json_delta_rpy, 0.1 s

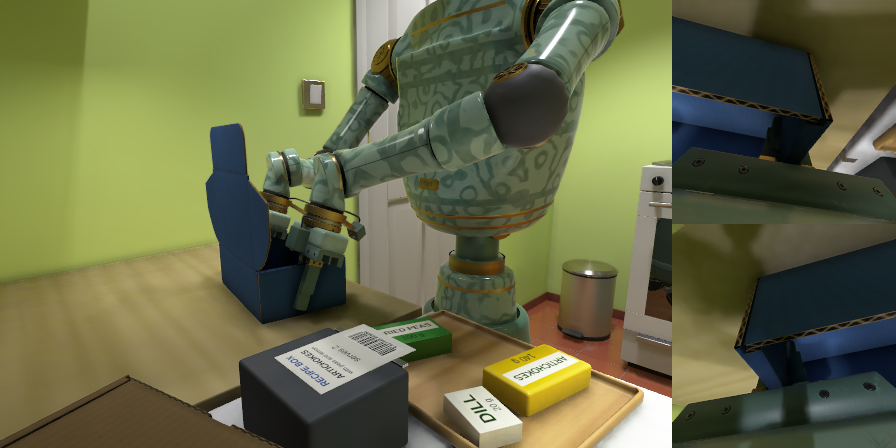R 501 -127 25, 37 0 -93, -1 100 0, 10. L 498 93 26, 37 1 -93, -2 100 0, 9. Base. Camera 743 676 279, -47 -86 -20, -88 48 -3

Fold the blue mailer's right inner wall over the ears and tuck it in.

{"right": {"position": {"x": 8.7, "y": 8.5, "z": -0.1}, "rotation": {"roll": 0.0, "pitch": 0.2, "yaw": 0.4}, "grip": 0.07}, "left": {"position": {"x": 7.5, "y": 8.4, "z": -0.3}, "rotation": {"roll": 0.0, "pitch": 0.0, "yaw": 0.2}, "grip": 0.06}}
